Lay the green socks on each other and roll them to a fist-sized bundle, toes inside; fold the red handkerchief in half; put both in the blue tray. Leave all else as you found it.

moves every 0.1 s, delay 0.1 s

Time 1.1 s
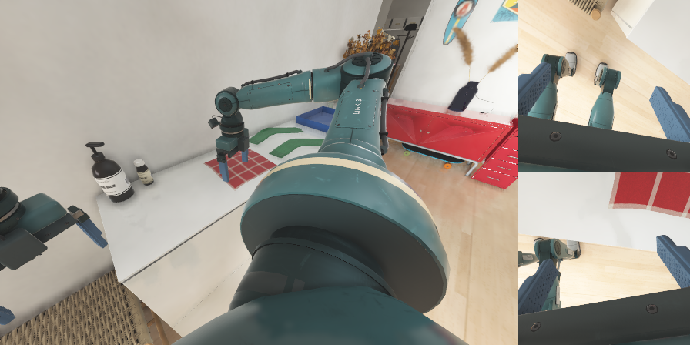C537 R484586369500600499541501591110e556516351 L423578283500600499541501591110e406535212 E435536

hold
B500499499
B500496498
B499492495
B499489493
B499485490
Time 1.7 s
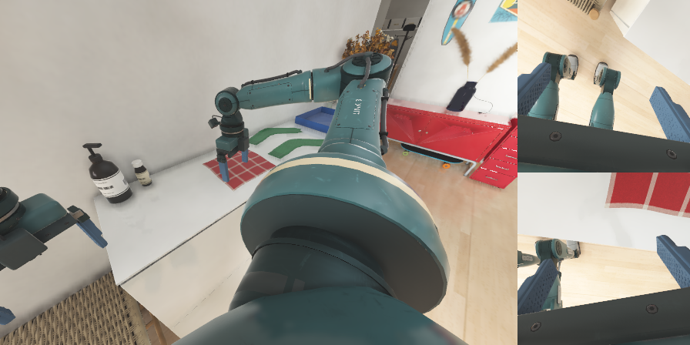C537 R484586369500600499541501591110e557516352 L423578283500600499541500591110e406535213 E435536

B498481488
B498478486
B497475484
B497472482
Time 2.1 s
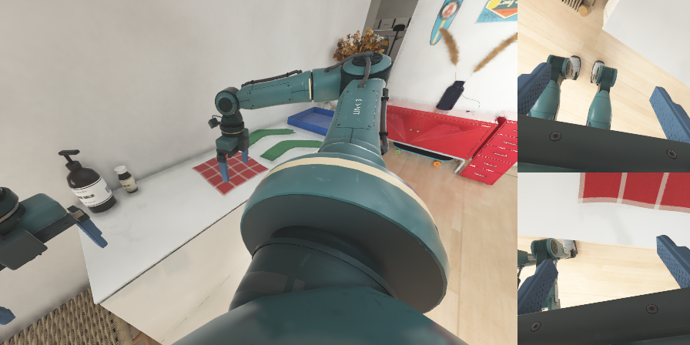C537 R484586369500600499541501591110e557516352 L423578283500600499541501591110e406535214 E435536

B497469480
B497468479
B497466478
B496464477
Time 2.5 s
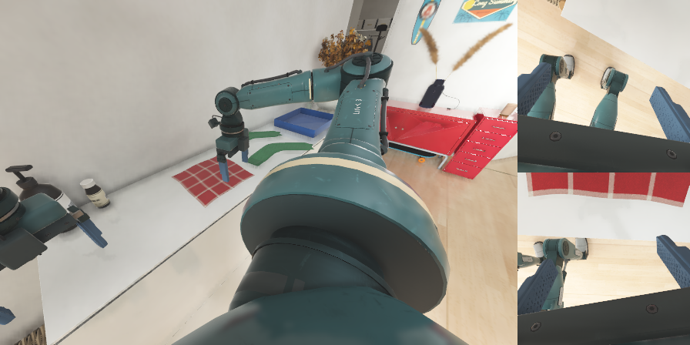C537 R484586369500600499541501591110e558516352 L423578283500600499541501591110e407535215 E435536

B496463476
B496462475
B496462475
B496462475
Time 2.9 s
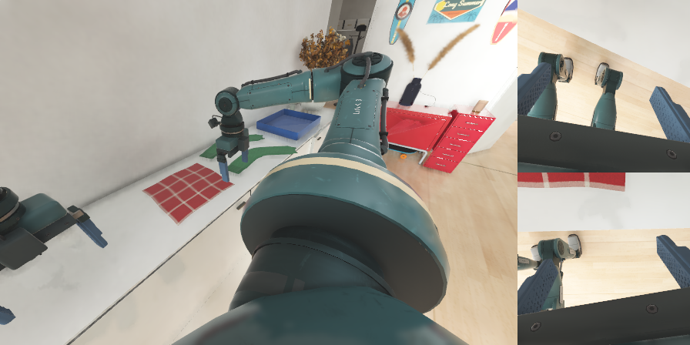C537 R484586369500600499541501591110e558516352 L423578283500600499541501591110e407535215 E435536

B496462476
B496462476
B496463476
B496465477
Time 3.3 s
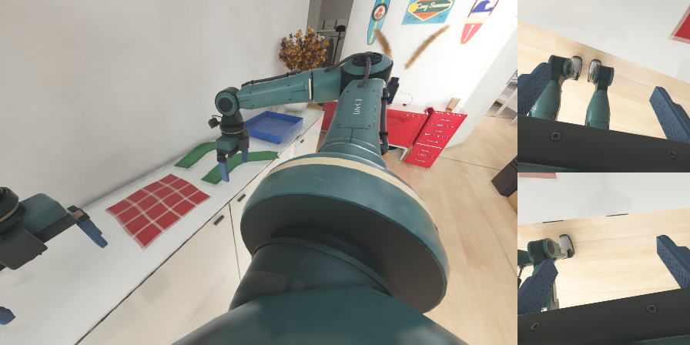C537 R484586369500600499541501591110e558516352 L423578283500600499541501591110e407535215 E435536

B497467479
B497469480
B497471481
B497474483
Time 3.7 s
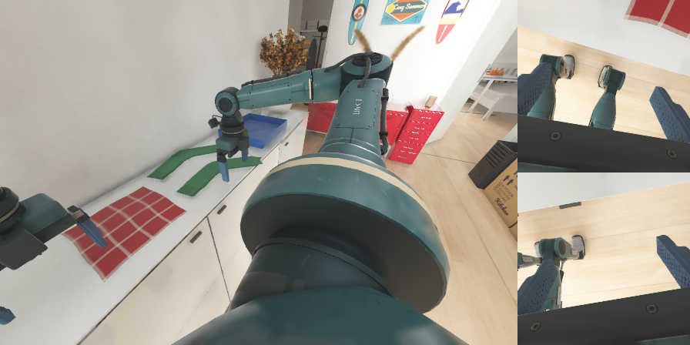C537 R484586369500600499541501591110e558516352 L423578283500600499541501591110e407535214 E435536

B498477485
B499480487
B499484490
B499487492
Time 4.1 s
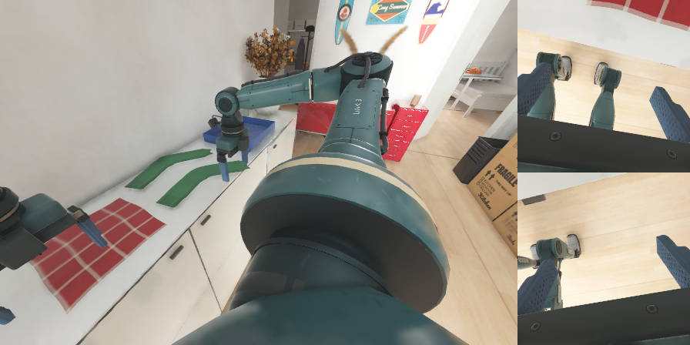C537 R484586369500600499541501591110e557516352 L423578283500600499541501591110e406535213 E435536

B499491494
B499494496
hold
B500498500
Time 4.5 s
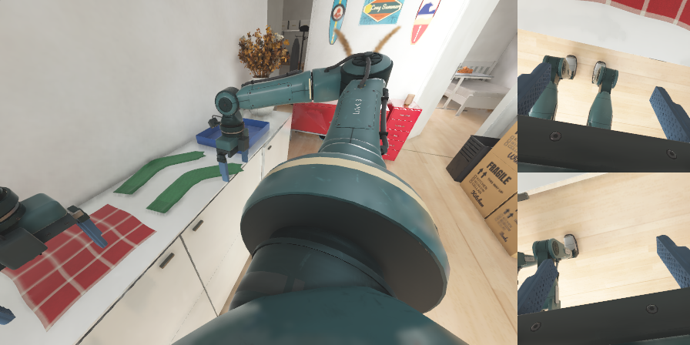C537 R484586369500600499541501591110e556516351 L423578283500600499541501591110e406535212 E435536

B501496500
B502492500
B502489500
B503486500
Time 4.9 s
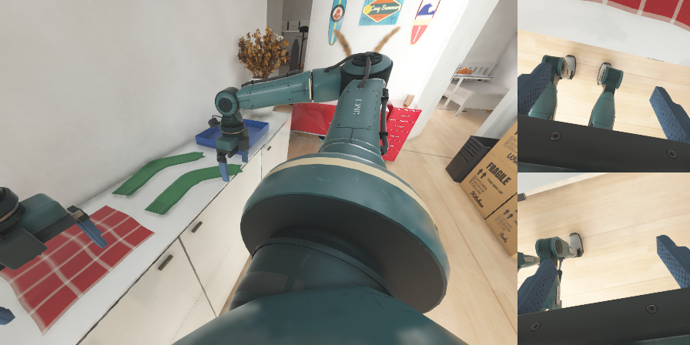C537 R484586369500600499541501591110e556516352 L423578283500600499541500591110e406535213 E435536

B503483500
B504480501
B504478501
B504475500
